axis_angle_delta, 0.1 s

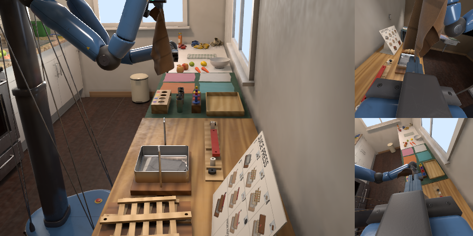R 543 -77 625, 16 89 -43, 99 -17 0, 3. L 559 -12 365, -4 -99 -10, -100 4 0, 2. Base. Camera 652 -1466 709, -3 92 -40, 100 2 -3

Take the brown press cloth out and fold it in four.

right position: 0.0 -0.4 0.0; rotation: 0.97 0.23 0.07 0.2; gripper: 0.0
left position: 0.0 -0.3 0.0; rotation: 0.94 -0.32 -0.08 0.2; gripper: 0.0
base: 0.0 0.0 0.0
